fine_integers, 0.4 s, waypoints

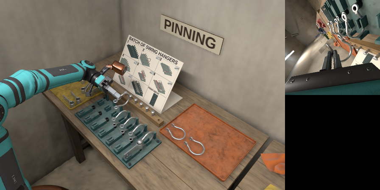R 620 132 171, 32 -91 -27, 31 37 -87, 8. Base. Camera 258 -609 900, 42 62 -66, 83 -56 0
61988,13220,17055,1047,21972,-15434,762,0,0,0

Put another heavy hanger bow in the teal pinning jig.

58145,17438,12160,1038,22067,-15566,0,2,-3,0
